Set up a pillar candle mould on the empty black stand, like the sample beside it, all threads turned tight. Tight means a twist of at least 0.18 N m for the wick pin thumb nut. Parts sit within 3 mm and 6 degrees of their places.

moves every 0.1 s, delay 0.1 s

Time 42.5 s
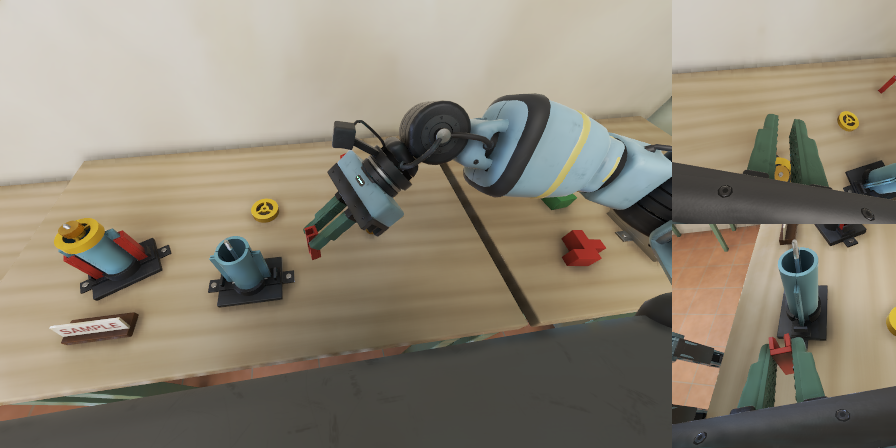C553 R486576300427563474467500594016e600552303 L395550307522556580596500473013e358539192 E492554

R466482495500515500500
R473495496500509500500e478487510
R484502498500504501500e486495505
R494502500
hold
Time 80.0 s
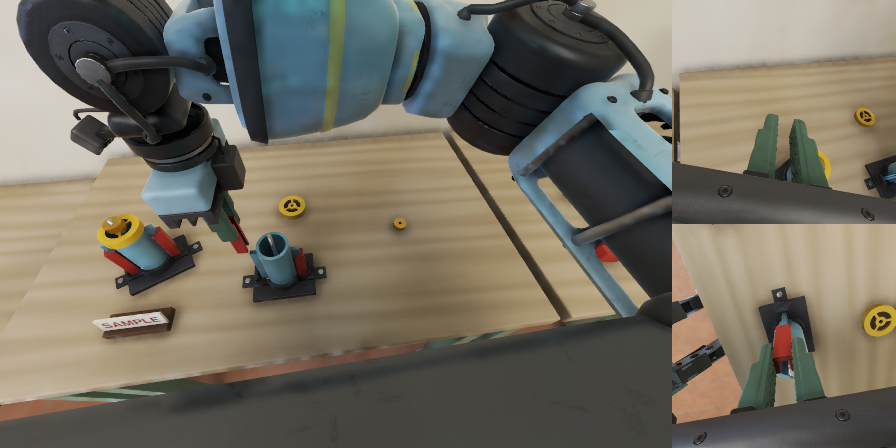C553 R464571297500600500487500599016e539526306 L395550307522556580596500473013e359539192 E492554

R504503500
R504505500500499500500
R504505500
R502504500
R501505499
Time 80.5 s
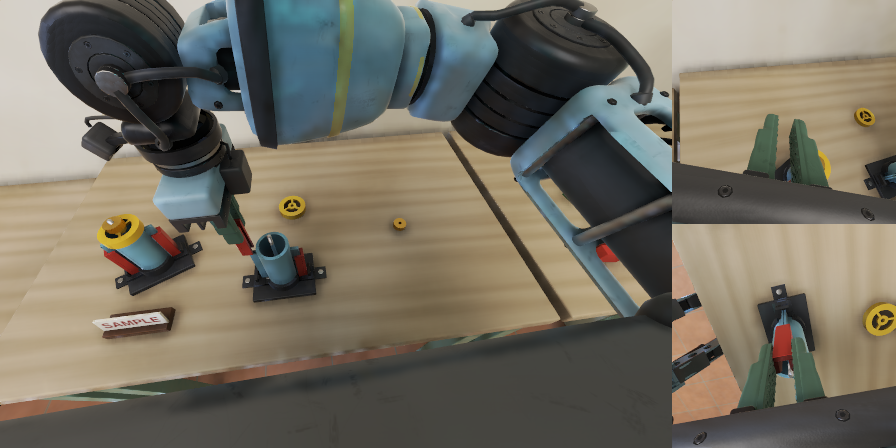C553 R466573297500600500486500599016e541527306 L395550307522556580596500473013e358539192 E492554

R500506499
R500505500
R500504500
R500503500
hold
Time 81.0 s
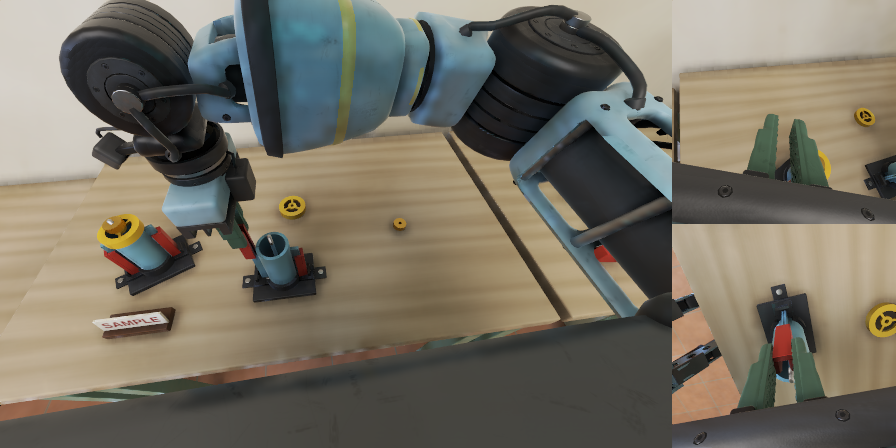C553 R466575297500600500486500599016e541529307 L395550307522556580596500473013e358539192 E492554

hold
R500502500
R501509500
R501518500500499500500
R501525500
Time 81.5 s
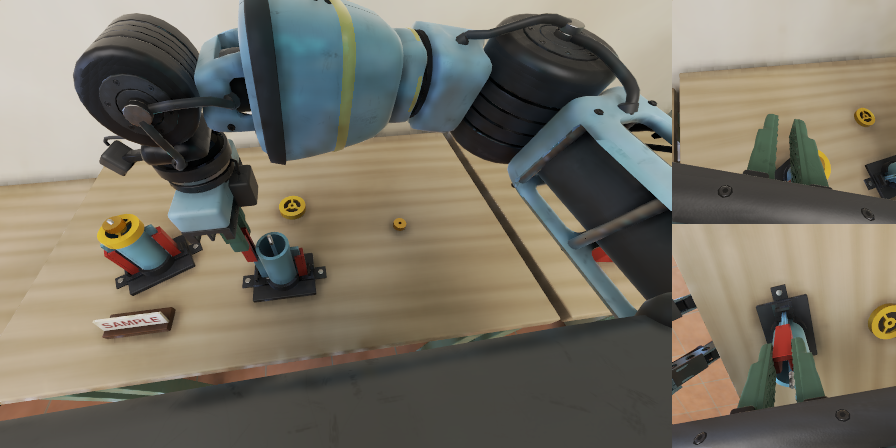C553 R466580297501600500485500599016e541531307 L395550307522556580596500473013e358539192 E492554

R500528499
R500524499
R500516500
R500508500
hold
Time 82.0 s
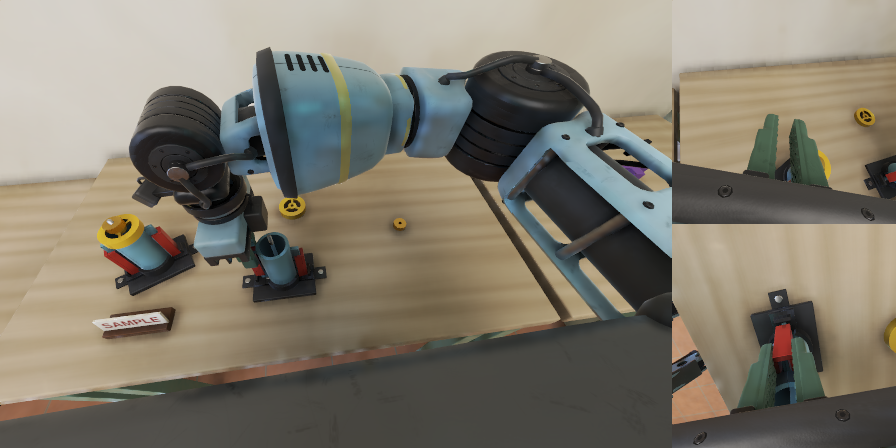C553 R466590297501600500485500599016e542537308 L395550307522556580596500473013e358539192 E492554

R500500500
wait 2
R500501500499501500500
R501502500
R501503501500501501500
R500505500
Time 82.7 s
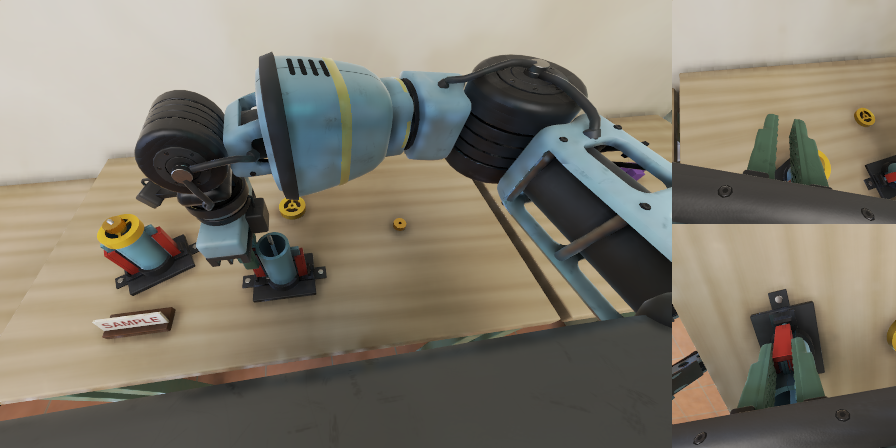C553 R466591297500600499486501599016e542537308 L395550307522556580596500473013e359539192 E492554

R500506500
R500506500
R500505500
R500505500
R500506500
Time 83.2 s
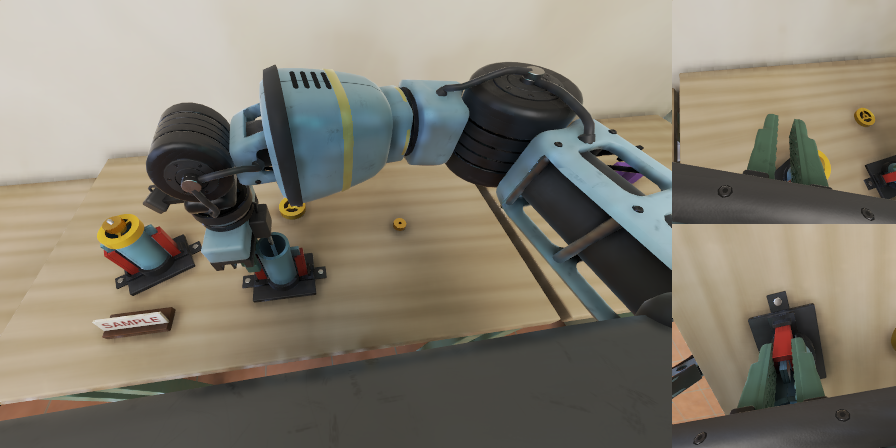C553 R466594297500600500486500599016e542539308 L395550307522556580596500473013e358539192 E492554

R500506500
R500504500
R500500500
hold
hold
hold
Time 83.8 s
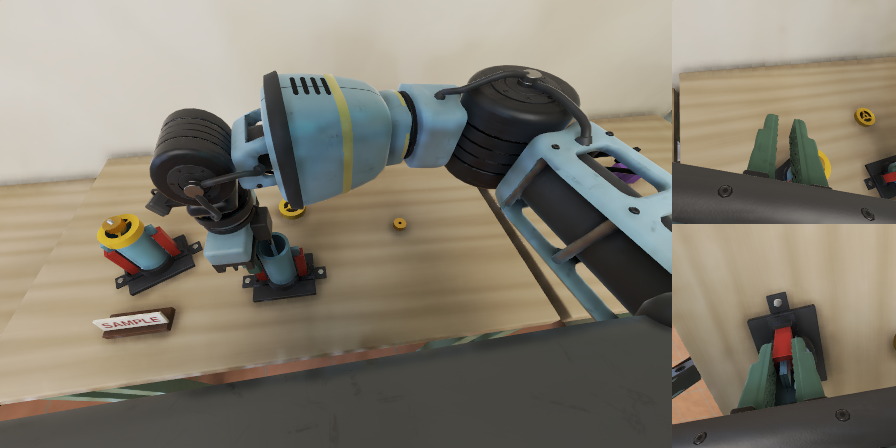C553 R466595297500600500486500599016e542540308 L395550307522556580596500473013e358539192 E492554

hold
hold
R500500500500500500518
hold
hold
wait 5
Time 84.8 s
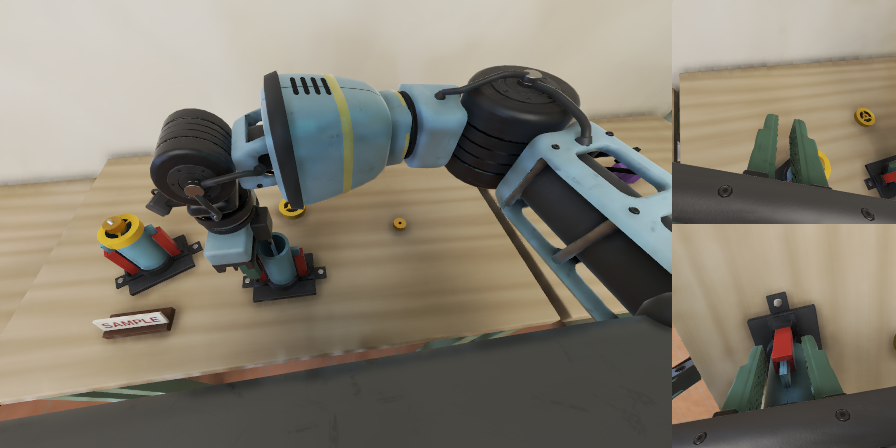C553 R466595297500600500486500599034e542540308 L395550307522556580596500473013e358539192 E492554

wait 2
R498489503500501501540
R495478508499503505540
R490472520499507513540
R486472534499511521529
R489481545500512525500
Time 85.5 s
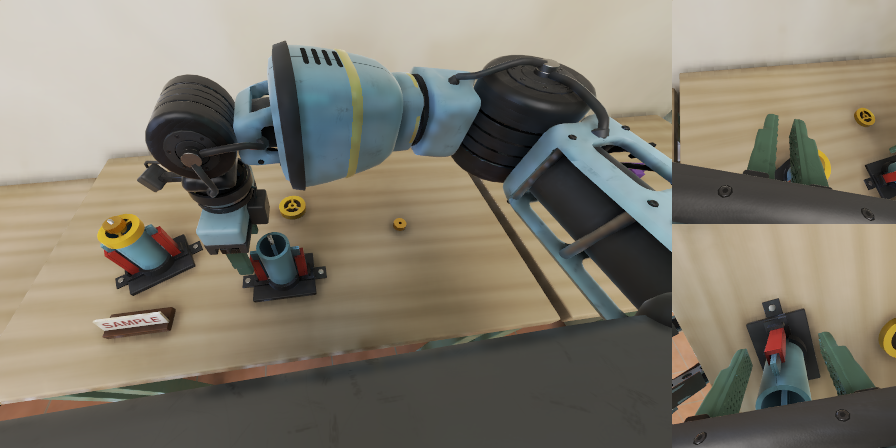C553 R463585303486599499494500600078e549538310 L395550307522556580596500473013e359539192 E492554

R497493549501512526500
R507507547502513526500
R517517542503513526500
R524524535504513526500
R528527529506513525500
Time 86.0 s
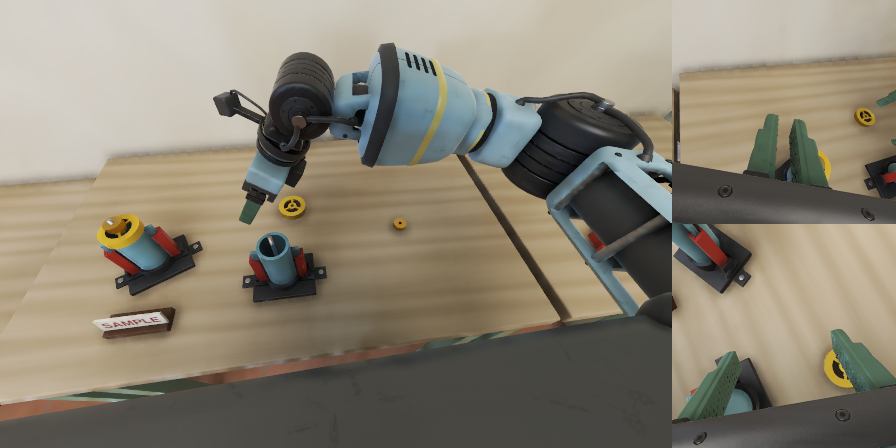C553 R466587328442581510518500598086e576555309 L395550307522556580596500473013e359539192 E492554

R527527521507512523500
R523525515506510520500
R516523509504506514500
R508518506503503507500
R502510503502502503500
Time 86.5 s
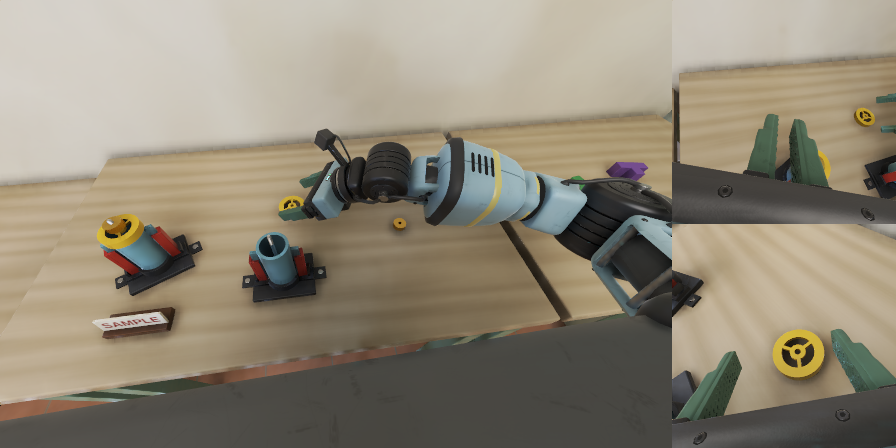C553 R478601338422555529535500594086e594572299 L395550307522556580596500473013e358539192 E492554

hold
hold
hold
R496505505499500500490
R493509508
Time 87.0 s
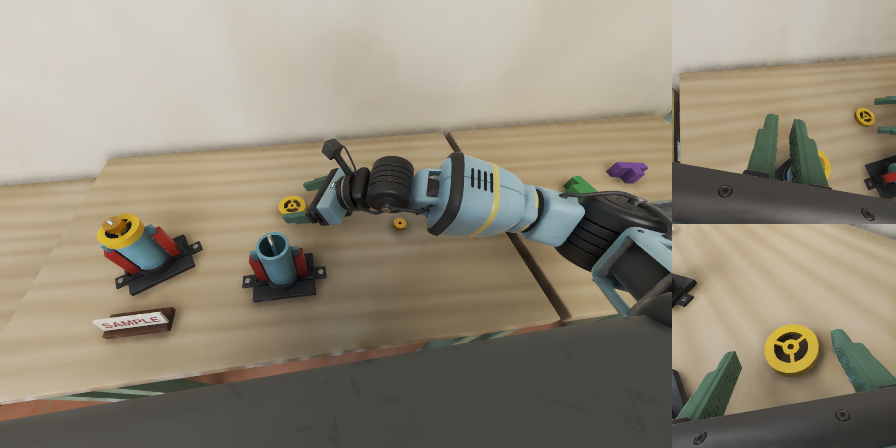C553 R478602338421554530536500593086e594574299 L395550307522556580596500473013e358539192 E492554

R490514508e488502504
R489515506
R492510503
hold
hold
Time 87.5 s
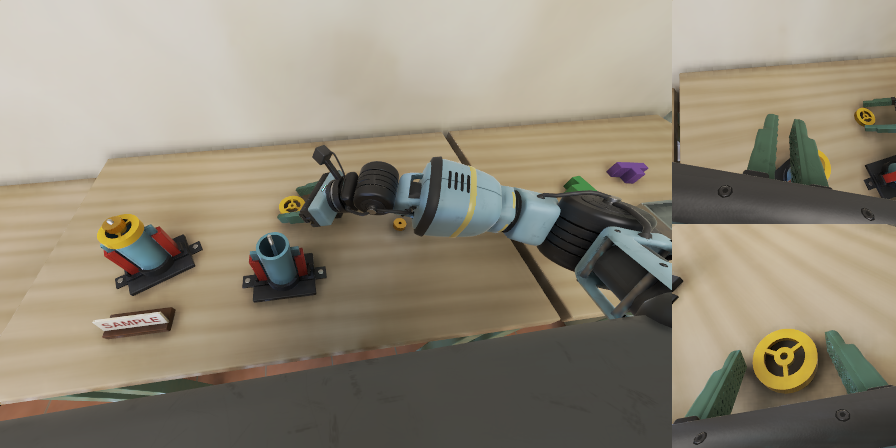C553 R473608341421554530536501593076e589575300 L395550307522556580596500473013e359539192 E492554

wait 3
R500500500500500500460
R500500500500500500460
R500500500500500500460
R500500500500500500460
R500500500500500500490
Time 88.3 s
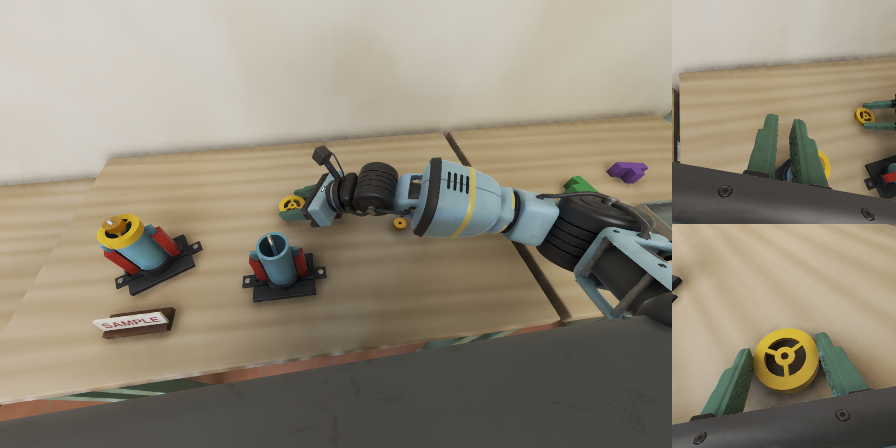C553 R473608341421554530536501593058e589575300 L395550307522556580596500473013e358539192 E492554

R500500500500500500490
R500493499500498500490
R500481498500495500500
R500470495500490500500e503480507
R499464489500483499500e502485505
R498461485500479500500e497495503
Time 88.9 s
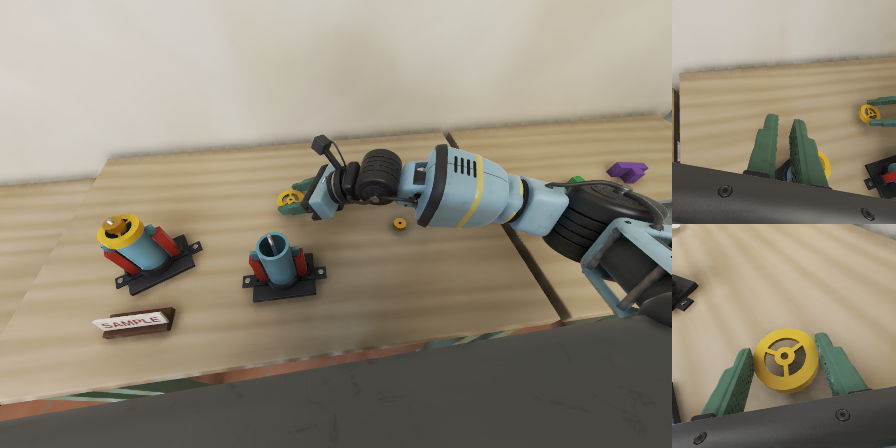C553 R473599340419554521525500597058e590569302 L395550307522556580596500473013e358539192 E492554

R498458476500474500500e494498503
R499455464500470500500
R500457453500467500500
R500464444500466500500
R501474443499468500500
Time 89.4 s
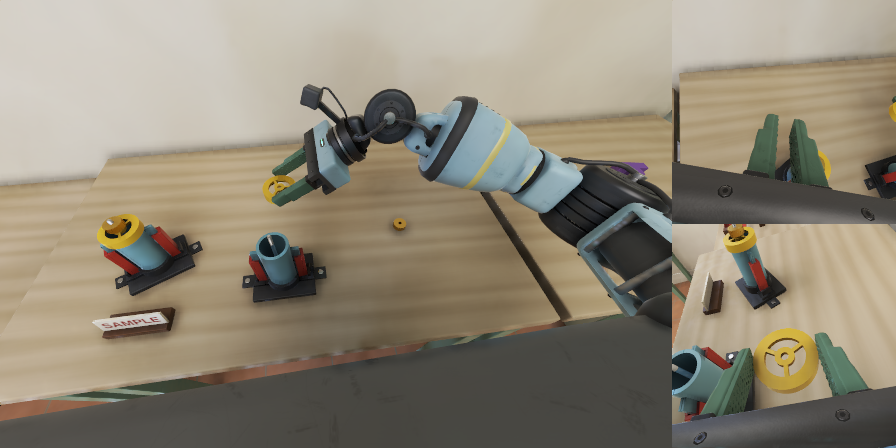C553 R473576321419554477473500596058e585565305 L395550307522556580596500473013e358539192 E492554

R502484445499471500500
R502496455499477500500
R501507470500486500500
R500510484500493500500
hold
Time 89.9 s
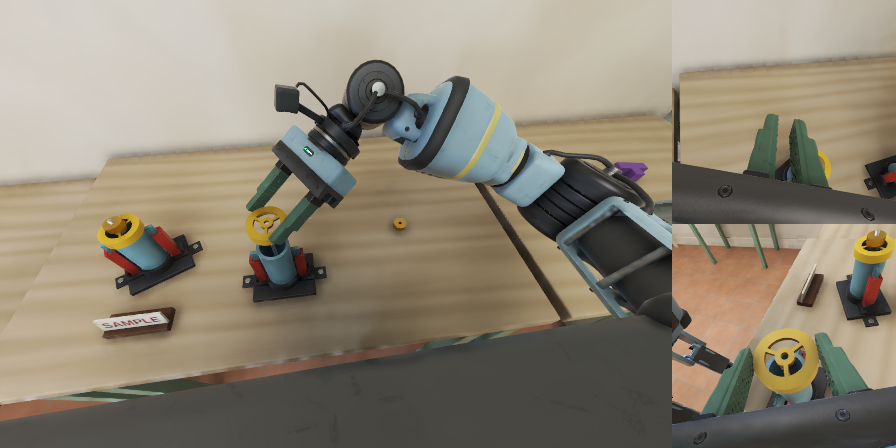C553 R474572298435554447437500577058e580567306 L395550307522556580596500473013e359539192 E492554

hold
hold
R500501500
R500503500
R500505500499500500500
R500506501
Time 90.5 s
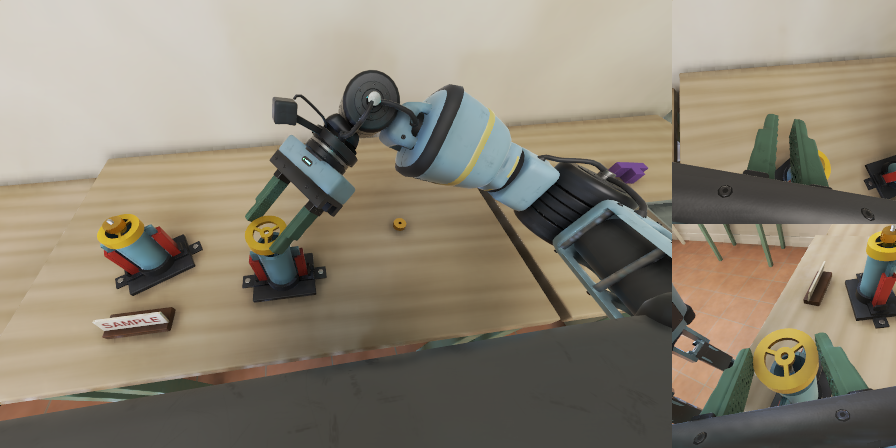C553 R474574297436554446436500577058e580568306 L395550307522556580596500473013e358539192 E492554

R500506500
R500505500
R500505500
R500506500
R500507500
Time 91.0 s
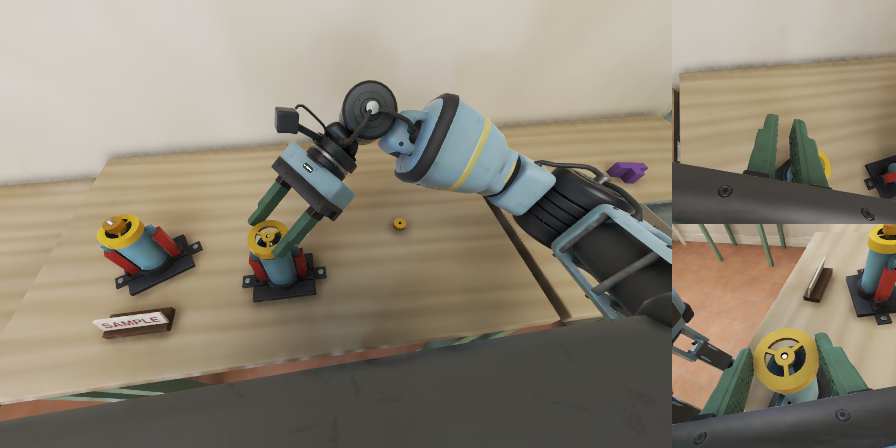C553 R474577297436554445436501577058e580569305 L395550307522556580596500473013e358539192 E492554

R500506500
R500505500
R500505500
R500506500
R500506500
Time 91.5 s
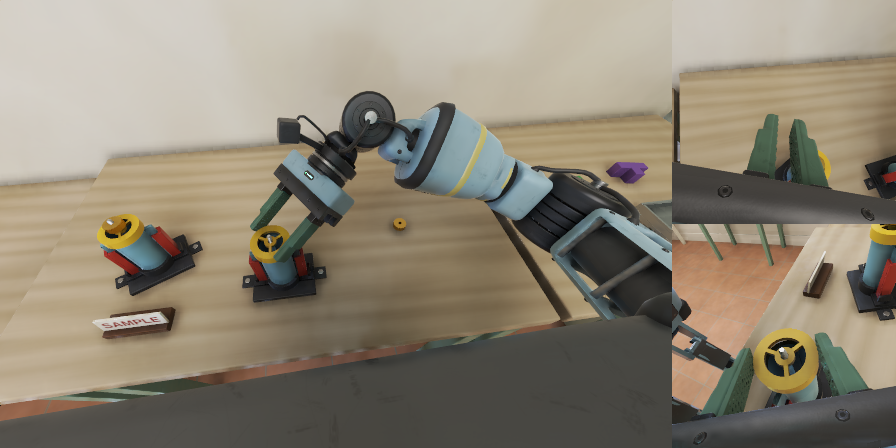C553 R474580297436554445436501577058e580571304 L395550307522556580596500473013e358539192 E492554

R500506500
R500508500
R500500500500500500500
R500500500500500499500
hold
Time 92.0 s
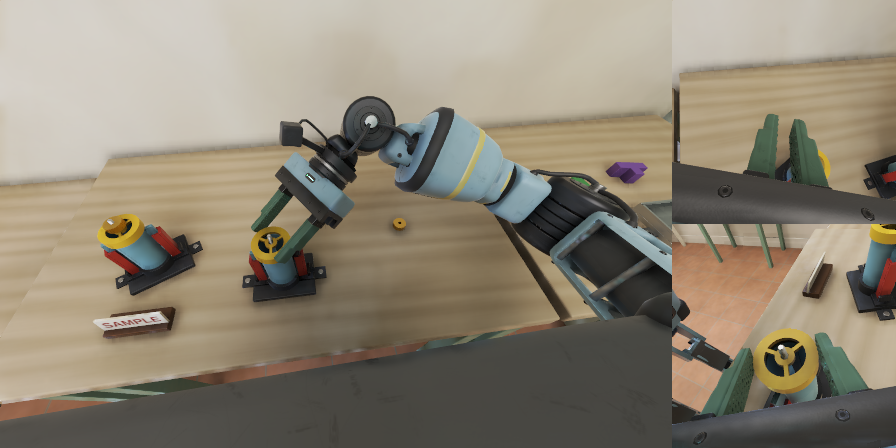C553 R474580298435553445436501577058e580571304 L395550307522556580596500473013e358539192 E492554

hold
hold
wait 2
R499500500501500499500
R499499500
hold
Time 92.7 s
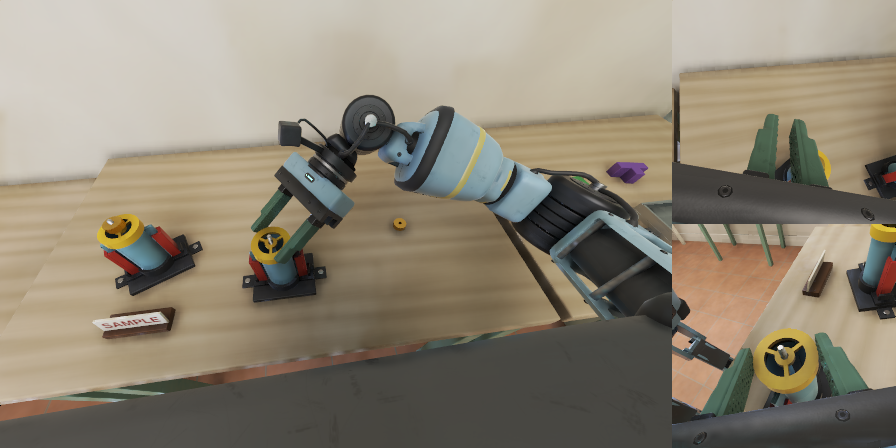C553 R474580297436554446436501577058e580571305 L395550307522556580596500473013e358539192 E492554

hold
R500502501
R499504501
R499506500
R500506499
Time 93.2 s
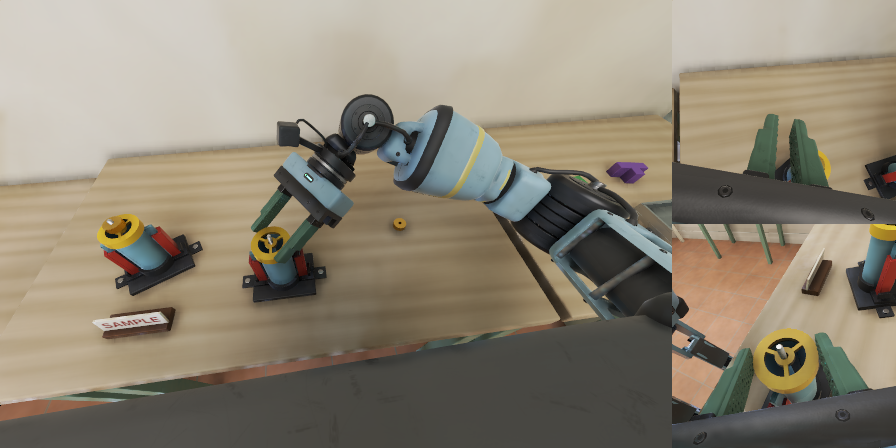C553 R474581298436554446436501577058e580571304 L395550307522556580596500473013e358539192 E492554

R500505500
hold
R500500500500500500500
hold
hold
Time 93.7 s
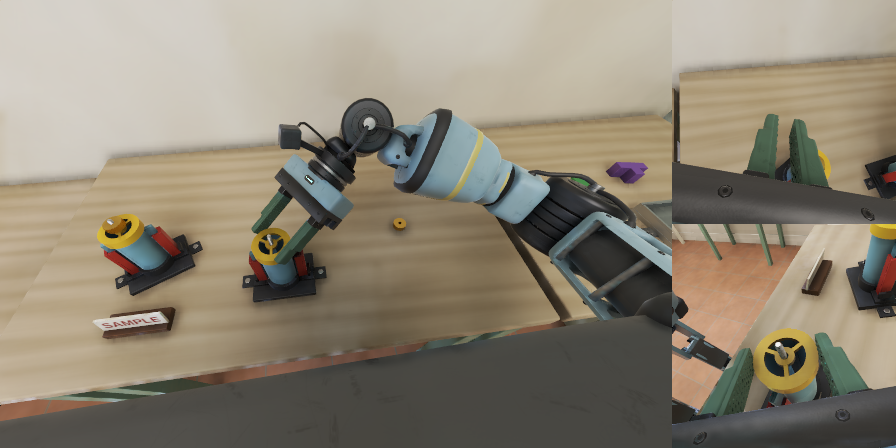C553 R474582298435553445436501577058e580572304 L395550307522556580596500473013e359539192 E492554

hold
hold
hold
R499500500500500499518
hold
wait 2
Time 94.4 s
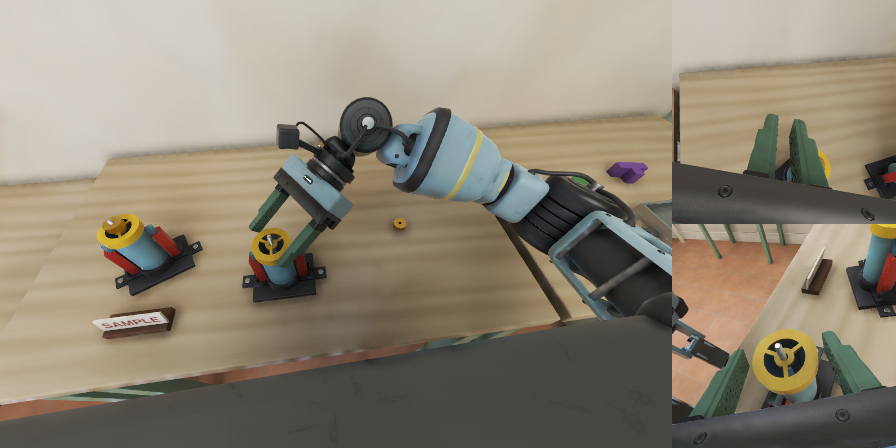C553 R474582298436554446436501577076e580571304 L395550307522556580596500473013e359539192 E492554

hold
hold
R509497505501499499500
R521494512504498496500
R536499519509495490500
R547506523514491484500
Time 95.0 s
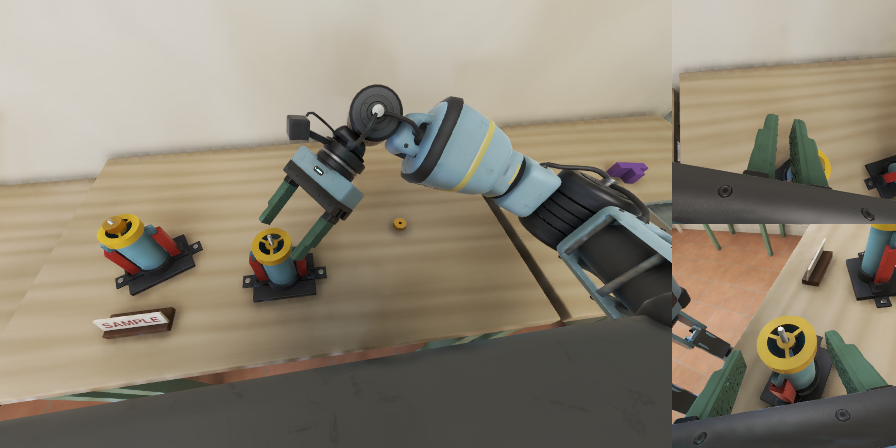C553 R482581302442562447433501574076e584567305 L395550307522556580596500473013e358539192 E492554

R552512525518490482500
R552515526519490482500
R552518525519490483500
R552519526520490483500
R551521526521489484500e520484495
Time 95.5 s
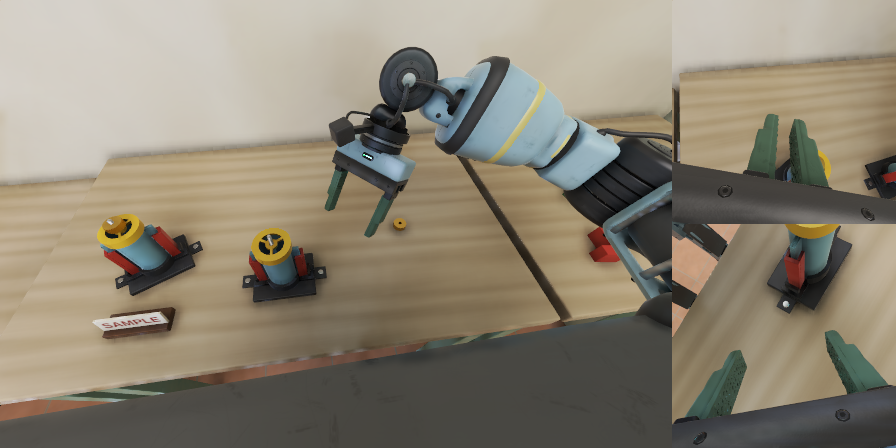C553 R511589317475591468421500561076e593556305 L395550307522556580596500473013e358539192 E492554

R549522525521489485500
R544522523519491487500
R537521520517492489500
R526520514512494493500
R514517507507497496500
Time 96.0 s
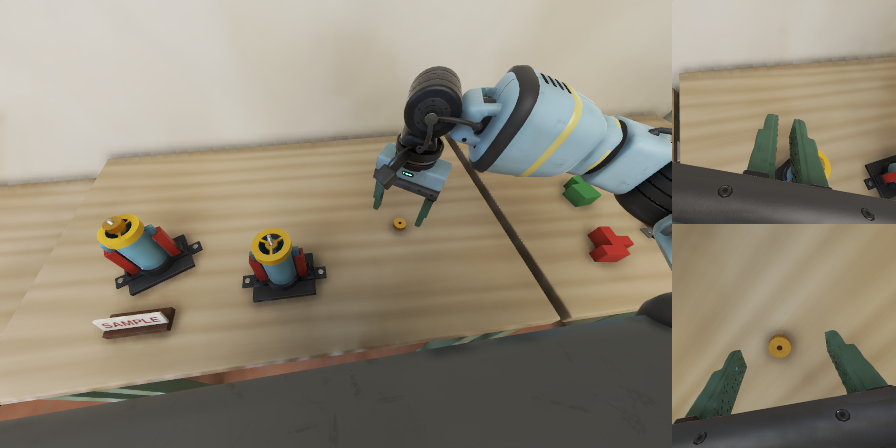C553 R532600328498600497412500547076e604553301 L395550307522556580596500473013e358539192 E492554

R506511503
hold
hold
hold
R498504499500500500466
R498510499
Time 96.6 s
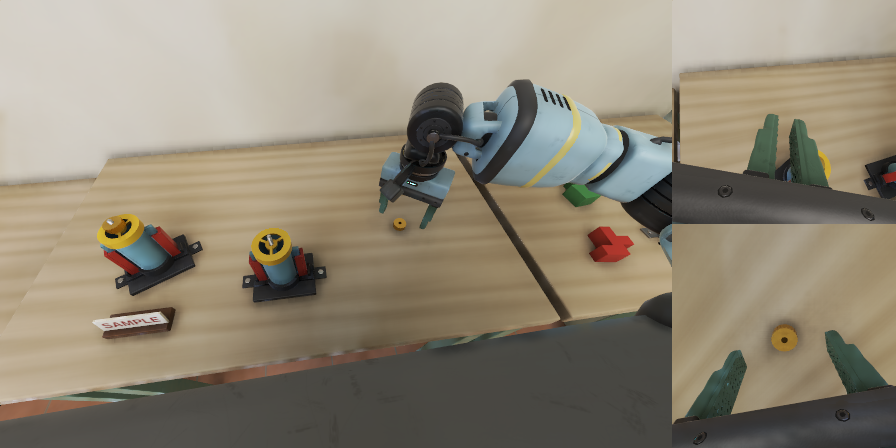C553 R533604329500600500411500546070e604554300 L395550307522556580596500473013e358539192 E492554

R498514499
R499515500
R500510500
hold
R500500500
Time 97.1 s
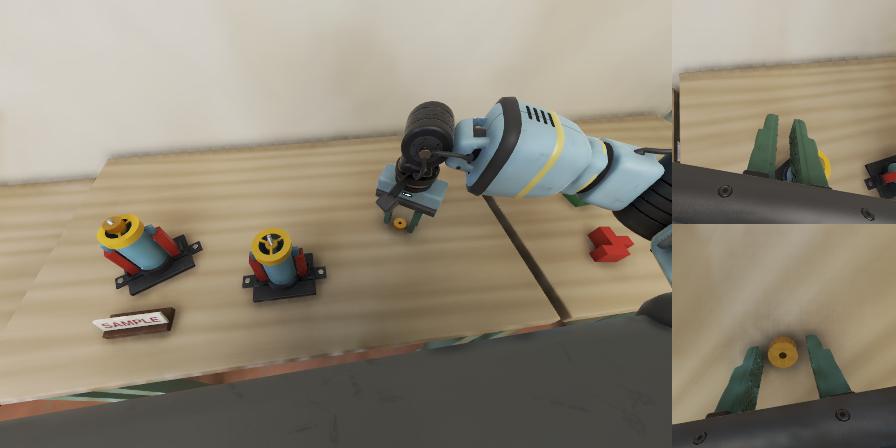C553 R533609329500600500411500546042e604557300 L395550307522556580596500473013e358539192 E492554

hold
R500500500500500500460
R500500500500500500460
R500500500500500500465
hold
R500498500
R496489498500498500500
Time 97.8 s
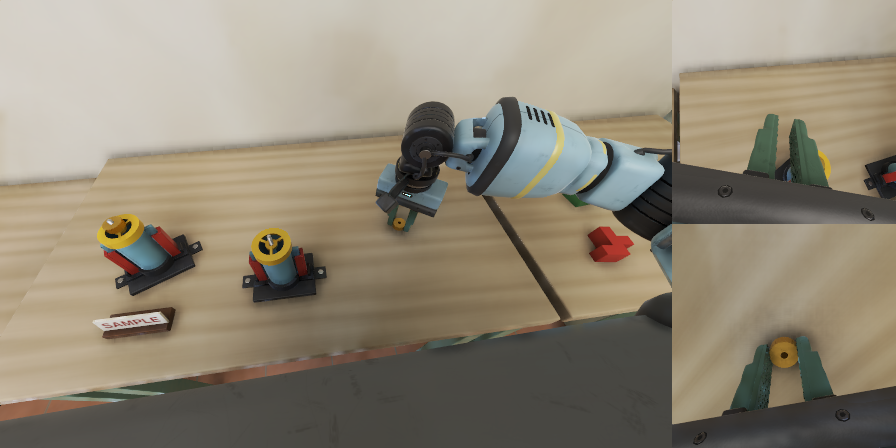C553 R533609329500600500411500546024e604557300 L395550307522556580596500473013e358539192 E492554

R491478495500496500500
R481467491500490500500
R472460487500484500500
R467459483500481500500
R464462481499480500500
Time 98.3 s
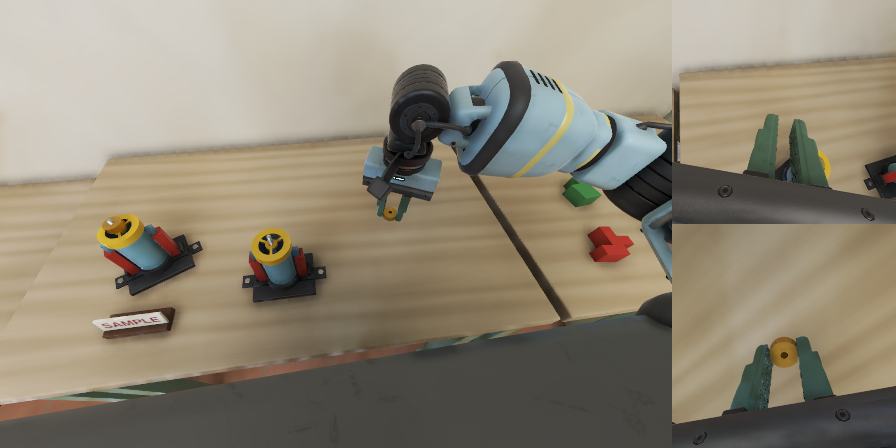C553 R522592323500600501403500526024e595549305 L395550307522556580596500473013e359539192 E492554

R461465480499480500500e467472513
R459467480500481500500e465465511
R458470480500481500500e462471509
R457475478499481500500e459471506
R455478477500481500500e457473503
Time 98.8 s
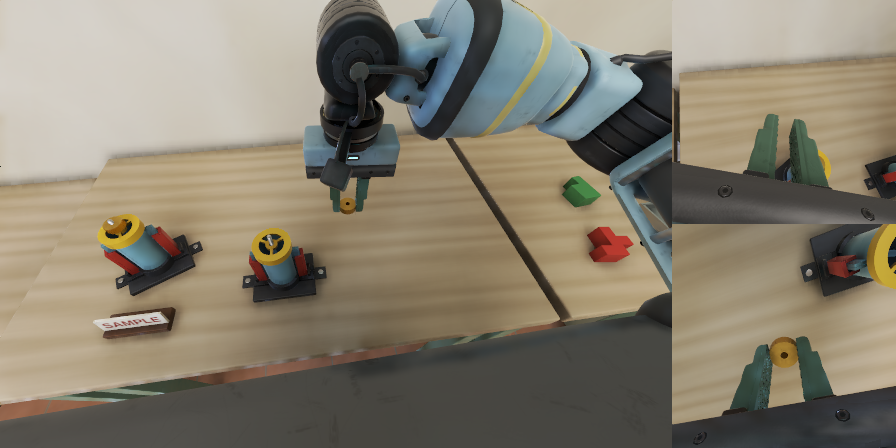C553 R499575311500600500401500489024e575534310 L395550307522556580596500473013e358539192 E492554

R454481477500481501500
R456490478500483501500
R461497481500485500500
R471505486500489500500
R482510491500494501500
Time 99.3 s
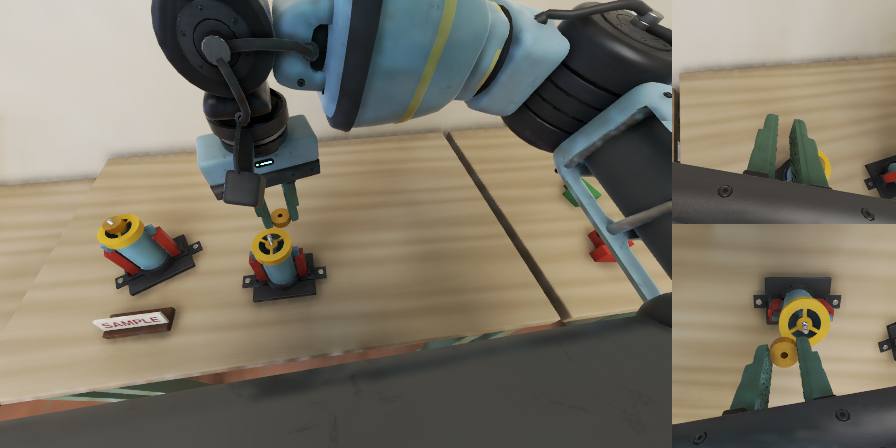C553 R478570300501600500408500460024e552529309 L395550307522556580596500473013e359539192 E492554

R492508496
hold
R501500500500500500500
hold
R500500500
R499502500
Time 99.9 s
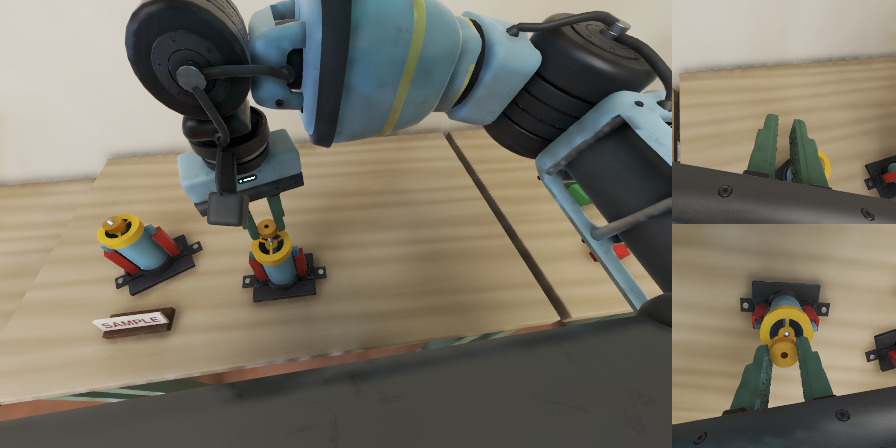C553 R476572298500600500409500458024e551530309 L395550307522556580596500473013e358539192 E492554

R499504499
R499505499
R500506500
R500506500
R500506500
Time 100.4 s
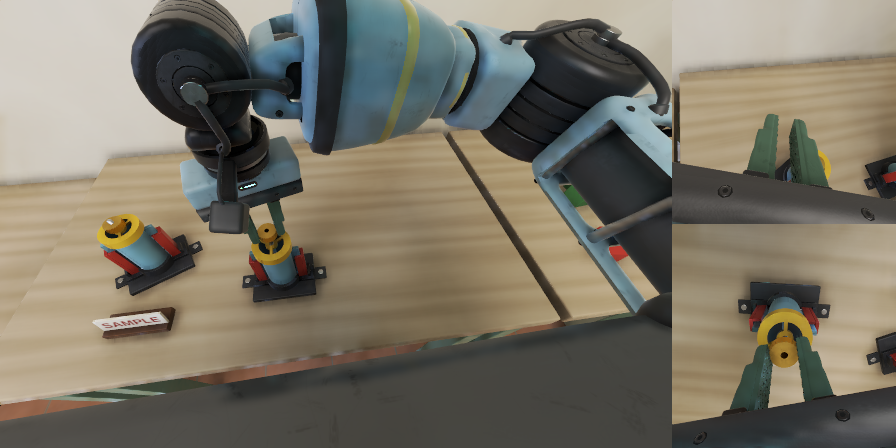C553 R475575298500600500409500458024e550532309 L395550307522556580596500473013e358539192 E492554

R500505500
R500505500
R500505500
R500506500
R500506500
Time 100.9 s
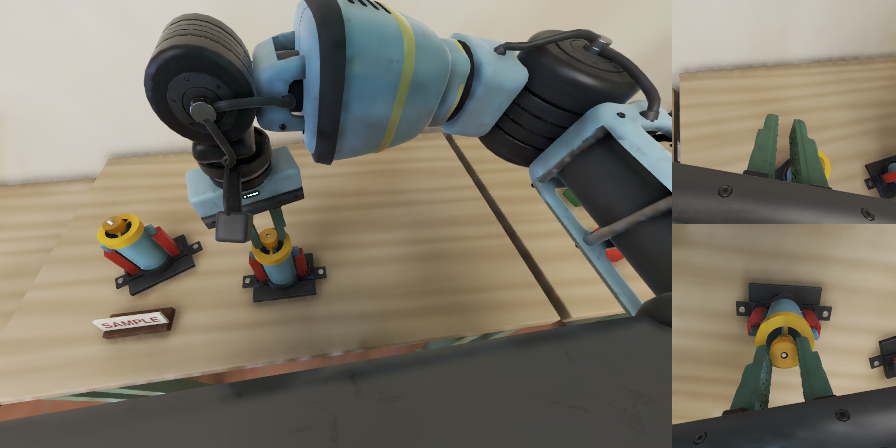C553 R475578298500600500409500458024e551533310 L395550307522556580596500473013e358539192 E492554

R500504500
R500500500
hold
hold
hold
